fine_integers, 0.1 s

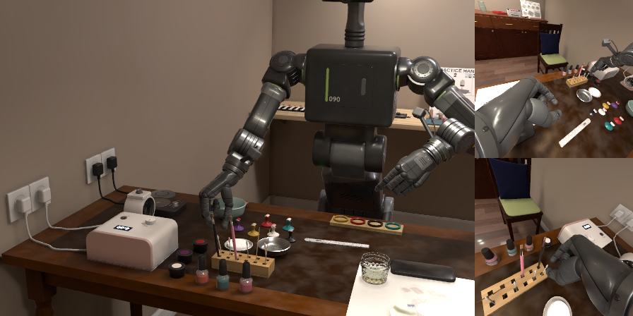R 656 -213 103, 26 21 -94, 62 -79 0, 5, tips 15 33 125, 15 61 125, 6 44 75, -10 40 66, -21 39 59. L 490 165 200, -12 -69 -71, -99 17 0, 5, tips 15 -32 125, 15 -61 126, 6 -43 75, -10 -40 66, -21 -39 60. Base. Camera 1889 292 662, -90 -33 -28, -35 94 0
65628,-21347,10316,-28266,-9745,-4843,475,1475,3260,12458,1543,6116,12515,637,4354,7453,-1003,4002,6570,-2096,3906,5930,49035,16499,20024,15866,-18893,6586,469,1455,-3221,12473,1546,-6053,12554,621,-4328,7475,-965,-4001,6620,-2150,-3910,5959,0,0,0

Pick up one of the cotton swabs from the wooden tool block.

65863,-21476,8800,-28010,-9680,-5599,482,1482,3236,12462,1498,6159,12515,633,4424,7403,-1011,4002,6546,-2055,3893,5882,49015,16467,20033,15868,-18899,6586,503,1458,-3204,12476,1516,-6116,12564,617,-4363,7442,-970,-4002,6632,-2128,-3943,5952,2,3,2
